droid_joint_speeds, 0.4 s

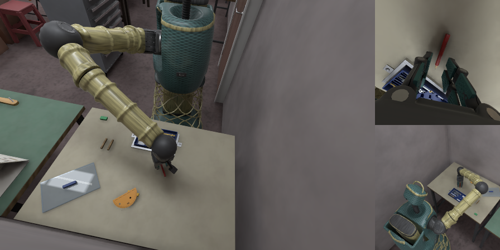R joints 118 24 52 96 122 75 31, 732 -76 39, -20 -8 -98, 39 -92 0, 33. Torso joints 503. Base. Camera 1061 -32 776, -60 8 -80, 0 99 10

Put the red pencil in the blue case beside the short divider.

[-0.04, -0.01, -0.02, 0.00, -0.02, -0.04, 0.01, 0.95, 0.000, 0.000, 0.000, 0.000]
